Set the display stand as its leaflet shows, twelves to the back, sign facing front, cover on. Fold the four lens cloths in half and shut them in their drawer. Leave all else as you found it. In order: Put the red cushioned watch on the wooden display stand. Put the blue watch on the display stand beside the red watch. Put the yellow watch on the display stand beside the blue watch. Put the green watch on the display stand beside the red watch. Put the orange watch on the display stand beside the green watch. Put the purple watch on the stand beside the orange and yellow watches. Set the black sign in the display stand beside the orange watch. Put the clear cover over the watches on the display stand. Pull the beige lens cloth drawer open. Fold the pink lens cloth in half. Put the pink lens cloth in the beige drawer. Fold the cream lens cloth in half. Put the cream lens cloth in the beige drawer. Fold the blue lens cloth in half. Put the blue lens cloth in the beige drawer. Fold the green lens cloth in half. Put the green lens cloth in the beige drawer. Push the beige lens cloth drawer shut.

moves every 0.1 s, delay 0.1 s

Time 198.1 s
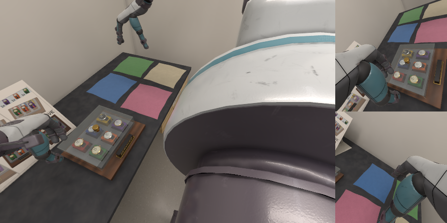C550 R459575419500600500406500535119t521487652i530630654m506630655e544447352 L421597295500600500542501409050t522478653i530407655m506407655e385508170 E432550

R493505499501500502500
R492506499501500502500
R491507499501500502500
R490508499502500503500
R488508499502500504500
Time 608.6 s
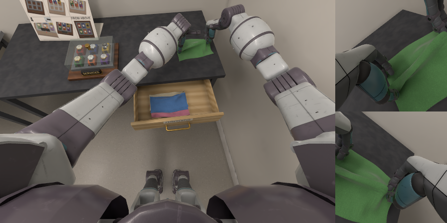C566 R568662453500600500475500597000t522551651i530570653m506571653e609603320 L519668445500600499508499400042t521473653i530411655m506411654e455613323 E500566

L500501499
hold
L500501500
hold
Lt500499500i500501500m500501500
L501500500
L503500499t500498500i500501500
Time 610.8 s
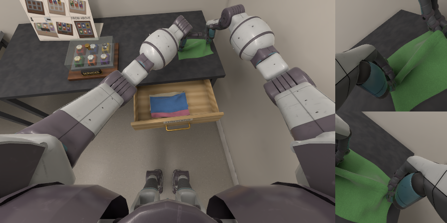C566 R568662453500600500475500597000t522551651i530570653m506571653e609603320 L521669443500600499508499400002t523449650i530429652m506425652e455614323 E500566

L500500500t500494499i499506499m500502500
Lt500493498i499507498m500502500
Lt500492498i500508498m500503500
Lt501491497i500509497m500503499
Lm500503499
Lt501491497i500509497
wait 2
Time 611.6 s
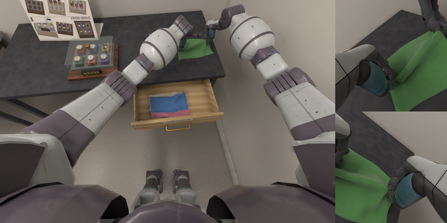C566 R568662453500600500475500597000t522551651i530570653m506571653e609603320 L521669443500600499508499400000t523448651i530430654m506431652e455614323 E500566

Lt500490497i499510497m500502500
hold
hold
Lt501489496i500511496m501503499
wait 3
L500498500i499511496
L500495501
L500494502t501489496
L500492502
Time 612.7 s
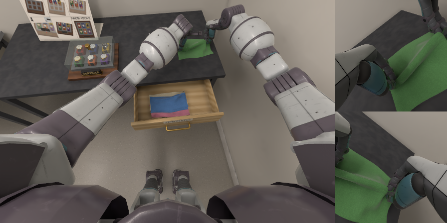C566 R568662452500600500475501597000t522551651i530570653m506571653e609603320 L521668443500600499508499400000t522447651i530430654m506434652e455614323 E500566

L500492501
L499492501i499511496
L499493502m500501500
L500493502
L500493502t501506503i500499501m499498502
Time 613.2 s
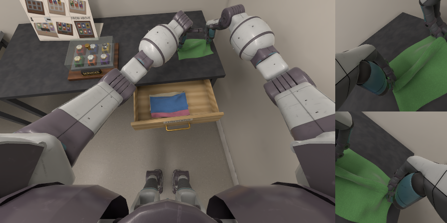C566 R568662453500600500475500597000t522551651i530570653m506571653e609603320 L520664444500600499508499400000t521445650i530433653m506434652e454613324 E500566

L500493501t501504503i500501501m499500502
Li500502501m500501502
L500499500t501502501i500501500m500499501
Lt501493498i500506498m500502499
Lt502485495i499510496m500505498
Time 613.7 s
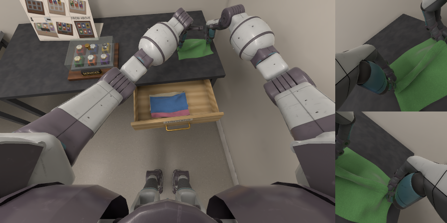C566 R568662453500600500475500597000t522551651i530570653m506571653e609603320 L520661444500600499508499400000t521450653i530433655m506433654e454612324 E500566

Lt502482493i499512495m500506497
hold
Lt503487495i500510496m500502499
L501502499t502499498i500502498m500496500
L501503498t501505501i500499500m500495502
L502504497t501511502i500493501m500491502
L501504498t501507502i500496501m500495502
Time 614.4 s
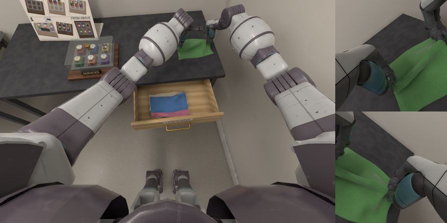C566 R568662453500600500475500597000t522551651i530570653m506571653e609603320 L521662444500600499508499400000t521448652i530433654m505433653e455612324 E500566

L501505498t500508500i500494500m500495500
L500506498t500503500i500499500m500499500
L500507498t500505500i500496500m500496500
L500507499t500507500i500493500m500493500
L500508500t500509500i500490500m500490500
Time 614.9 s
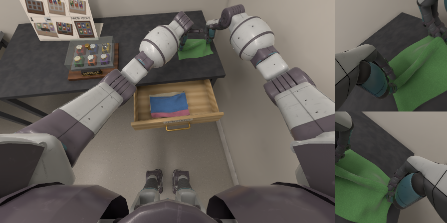C566 R568662453500600500475500597000t522551651i530570653m506571653e609603320 L521665443500600499508499400011t521458653i530427655m505426655e455613323 E500566

L500507500t500511500i500489500m500489500
L500507500t500511500i500489500m500489500
L500506500t500511500i500489500m500489500
L500505500t500511500i500490500m500490500
L500504500i500493500
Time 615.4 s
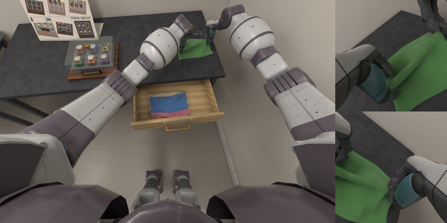C566 R568662453500600500475500597000t522551651i530570653m506571653e609603320 L521668443500600499508499400043t521473653i530410655m505409655e455614322 E500566

L500503500
L500502499t501500500i500501500m500499500
Lt501504500i500498500m501495500
L500502498
L501502498t500507500i500495500m501493500
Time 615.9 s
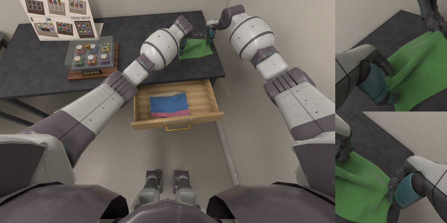C566 R568662453500600500475500597000t522551651i530570653m506571653e609603320 L521669442500600500508500400055t521479653i530404655m506404654e456614322 E500566

L501502497i500497500m500496501
Lt500509500i500495500m500493501
L500502498t501507500i500497500m500496501
L500502498t501508500i500496500m500493501
L500502498i500498500
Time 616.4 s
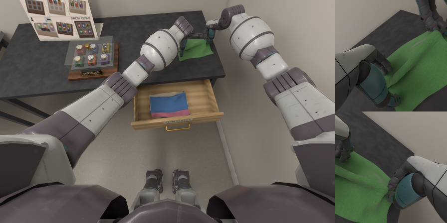C566 R568662453500600500475500597000t522551651i530570653m506571653e609603320 L521669441500600500508500400069t521487653i530398655m506398654e455615322 E500566

L500502498t500506500i500497500m500492501
Lt500503500
Lt500499500
Lt500497500m500494501
hold
Lt499498500
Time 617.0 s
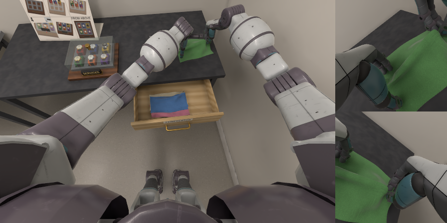C566 R568662453500600500475500597000t522551651i530570653m506571653e609603320 L522669440500600500508500400077t522492653i530394655m506394654e455616321 E500566

hold
L500502501
L500500501
L500498501t500498500m500498500
L501497502500501500500t500492500i500504500m500503500
L502497502500502500500t501486500i500509500m500507499
L502498501500502500500t501480499i500513499m500509499
L502500500500502500500t500501500i500501500m500501500
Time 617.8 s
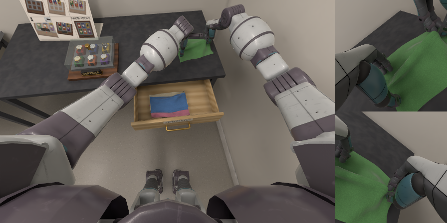C566 R568662453500600500475500597000t522551651i530570653m506571653e609603320 L522668440500600500506500400066t522484653i530398655m506395654e455616321 E500566

L503501500500503500500t499504500i500499500m500501500
Lt499503501i500501501m500504501
L501501500t500497500i500505500
L500502500t500496500i500505500m500505500
L500503500t500496500i500504500m500505500
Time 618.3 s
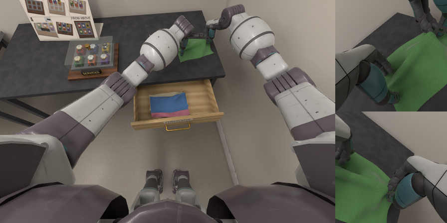C566 R568662453500600500475500597000t522551651i530570653m506571653e609603320 L523668441500600500503500400055t521479653i530405655m506402655e455615322 E500566

L500503500m500505500
L500503500t500497500i500503500m500501500
Lt501491499i500507499m500503499
Lt501486497i500510498m500505498
L500502500t501489498i500507499m500505499
